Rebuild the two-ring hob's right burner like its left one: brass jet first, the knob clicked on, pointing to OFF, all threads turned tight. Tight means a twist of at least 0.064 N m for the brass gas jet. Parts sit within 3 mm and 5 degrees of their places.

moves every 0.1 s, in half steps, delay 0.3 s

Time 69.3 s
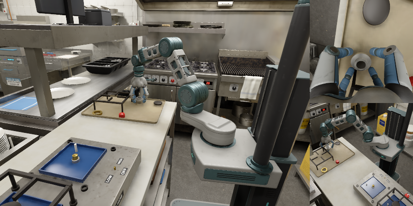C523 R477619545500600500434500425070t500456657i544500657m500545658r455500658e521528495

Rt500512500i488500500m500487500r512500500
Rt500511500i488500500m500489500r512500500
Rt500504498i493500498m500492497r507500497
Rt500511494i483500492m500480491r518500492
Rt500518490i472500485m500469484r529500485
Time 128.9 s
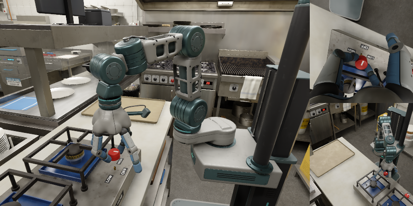C523 R469593367500600500439500421026t500478655i597500656m500522656r402500656e525514411

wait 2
R498516499
R498532499
R497542500m500450456
R499540502
R502532501
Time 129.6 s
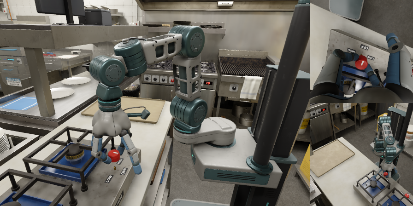C523 R469595366500600500439500421026t500478655i597500656m500522656r402500656e524514410

R500524500
R500518500
R500518500
R500520500
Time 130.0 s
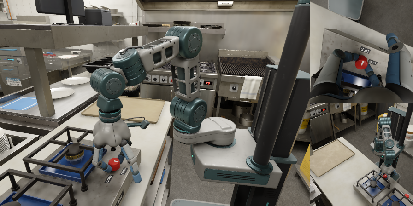C523 R469603366500600500439500421026t500477655i597500656m500522656r402500656e523515409

R502526501
R502534501m500451458
R500542500
R500544500
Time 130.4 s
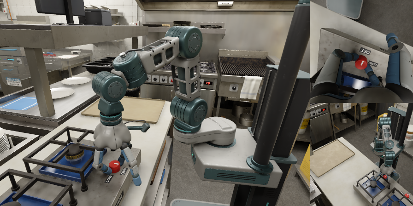C523 R469605366498600499439498421026t500477655i597500656m500522656r402500656e522515409

R500542500
R500532500
R500522500
R500514500
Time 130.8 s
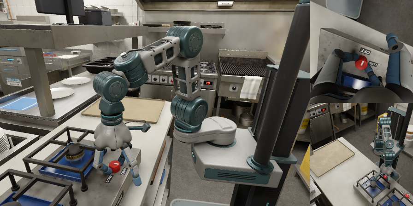C523 R469605366498600499439498421026t500477654i597500656m500522655r402500656e522515409

R500510500
R500508500
hold
hold
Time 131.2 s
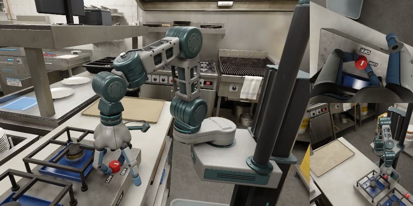C523 R469605366499600499439499421026t500477655i597500656m500522655r402500656e522515409

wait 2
R500504500t500519490m500471483
R500502500t500501500m500501500
R500500500t500498500m500502500
Rt500496500m500504500
Rm500503499
R500498500t500498500i502500499m500504500r498500499
R500494500
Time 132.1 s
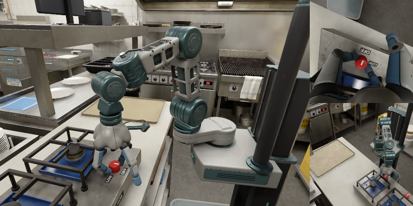C523 R469605366499600500439499421029t500476656i597500656m500524656r402500656e522515409

R500488500
R500480500t500498501i511500494m500503501r488500493
R500472500t500497501i518500490m500503501r485500491
R502472501t500496501m500503501r482500488
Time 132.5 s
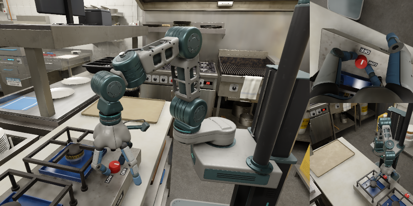C523 R469604366500600500439500421037t500472655i598500655m500528656r401500655e522515409

R500476500t500497501i514500491m500503501r487500490
R500486500i509500492r490500492
Rt500499501r493500494
Ri505500495
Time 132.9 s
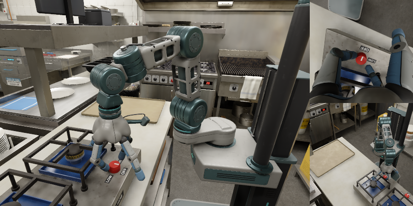C523 R469599366500600500439500421043t500469656i613500647m500531657r387500648e523515410

hold
Rr499500499
Rt500505500m500496500
Ri501500499
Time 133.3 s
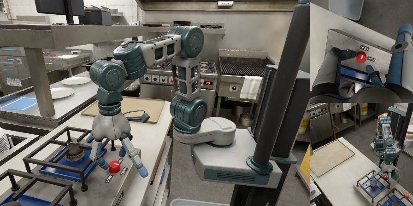C523 R469597366500600500439500421046t500467657i622500640m500532657r377500639e524515410

Rt500505500m500496500
Rt500505500m500496500
Rt500505500m500496500
Rt500505500m500496500
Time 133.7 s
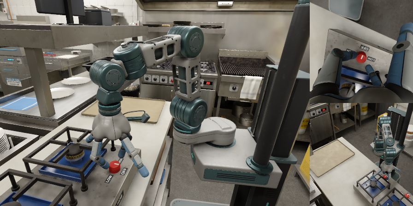C523 R469597366500600500439500421039t500471658i624500638m500530657r376500638e524515410

Rt500505500m500496500
Rt500505500m500496500
Rt500505500m500496500
Rt500505500m500496500
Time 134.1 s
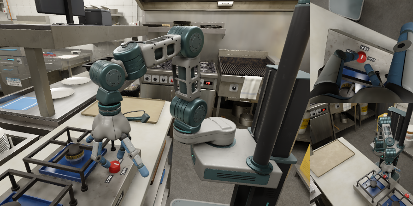C523 R469597366500600500439500421030t500477658i624500638m500525657r376500638e524515410

Rt500505500m500496500
Rt500505500m500496500
Rt500506500m500496500
Rt500506500m500495500
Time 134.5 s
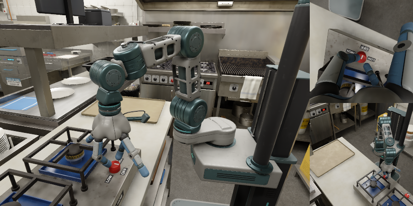C523 R469597366500600500439500421019t500483658i624500638m500521657r376500638e524515410

Rt500506500m500495500
Rt500506499m500495500
Rm500495500
Rt500502500m500495500
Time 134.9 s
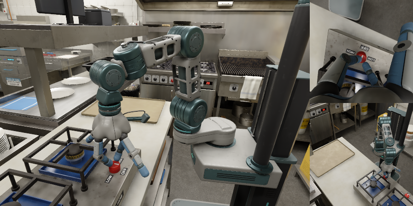C523 R469597366500600500439500421008t500490658i624500638m500516657r376500638e524515410

R500504500m500495500
R500510500m500495500
R500516500t500501499m500498499
R500516500t500505497i498500502m500493496r501500501
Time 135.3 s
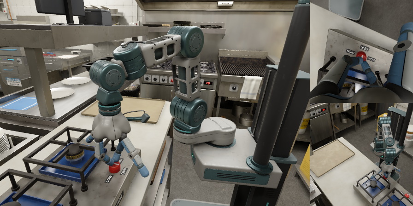C523 R469598366500600500439500421000t500494658i624500638m500511658r376500638e524515410

R500522503t500507496i495500505m500490494r504500503
R499526502t500508496i493500506m500487493r507500506
R502530501i493500506
R502536501i493500505r507500505
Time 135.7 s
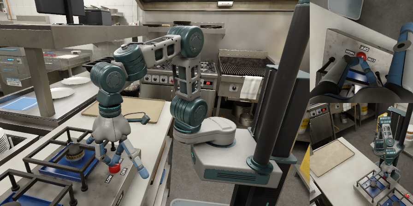C523 R469599366499600499439499421000t500495657i624500639m500509657r376500639e523515410

R499538502i493500505r507500505
Ri493500505r507500505
R499530502i493500505r507500505
R499518502i493500505r507500505
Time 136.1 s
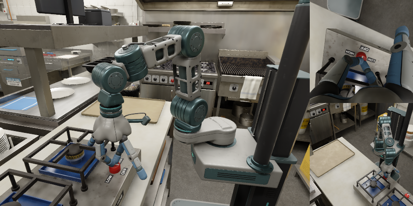C523 R469599366498600499439498421000t500495656i615500645m500509657r384500645e524514410

R500506500i493500504r507500504
R500492500r507500504
R500488500
R500488500i496500502r506500503
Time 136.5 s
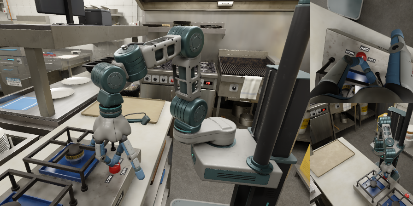C523 R469599366499600499439499421000t500495657i607500651m500509657r392500651e524515410

Ri495500502
Ri495500502r504500502
Ri496500502r503500501
Rr502500501
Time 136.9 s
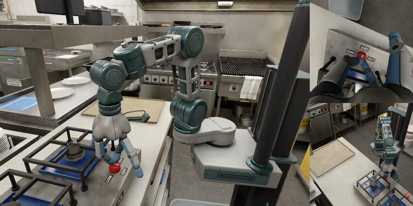C523 R469597366500600500439500421000t500495657i603500654m500509657r399500654e524515410

hold
Rt500505497i496500502m500492495r503500501
Rt500496499i504500498m500500498r496500498
Rt500481501i515500491m500515500r483500490
Rt500472501i520500488m500525500r480500488
Rt500474501m500525501r484500490
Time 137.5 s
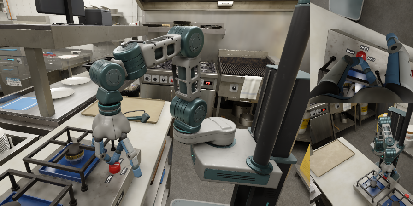C523 R469597366500600500439500421000t500495657i597500656m500509657r404500656e524515410

Rt500485500i514500490m500516501r487500490
Ri511500491m500507500r490500492
hold
Rt500501500i504500496m500501500
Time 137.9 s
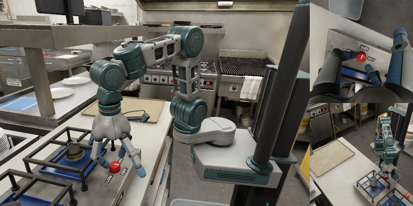C523 R469597366500600500439500421039t500470658i613500647m500528657r386500646e524515410

Rt500501500m500499500
Rm500499500r499500499
hold
hold
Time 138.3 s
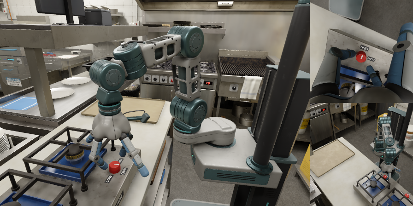C523 R469597366500600500439500421051t500465658i624500638m500535657r377500639e524515410

R507482505
R515460510
R527436517
R539424525
R548418529
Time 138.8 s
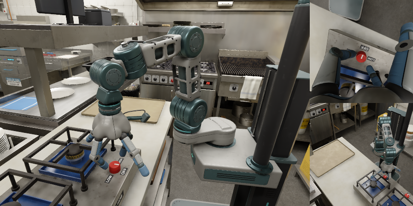C523 R469596367500600500439500421050t500466658i624500638m500534657r376500638e524514411

R553418532
R553422532
R550428530
R540444523
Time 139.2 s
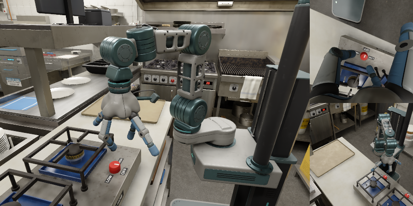C523 R477581371499600500439499421050t500466658i624500638m500534657r376500638e533513417

R526462516
R513480509
hold
hold
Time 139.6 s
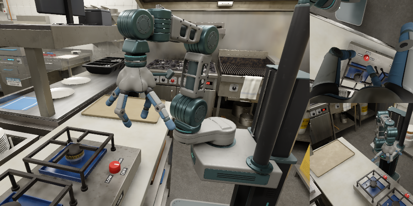C523 R486568377499600499439499421050t500466658i624500638m500534657r376500638e541514424

hold
hold
hold
hold
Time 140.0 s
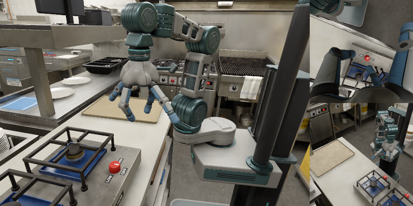C523 R488564378499600500439500421050t500466658i624500638m500534657r376500638e542514425

hold
hold
hold
hold
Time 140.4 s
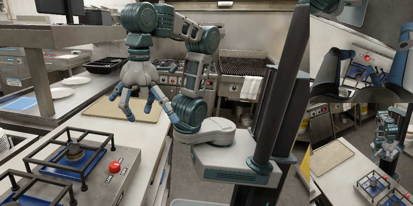C523 R488564378500600500439500421050t500466658i624500638m500534657r376500638e542514425

hold
hold
hold
hold
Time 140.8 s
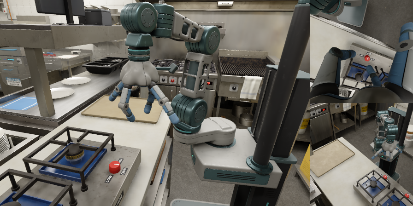C523 R488564378500600500439500421050t500466658i624500638m500534657r376500638e542514425

done
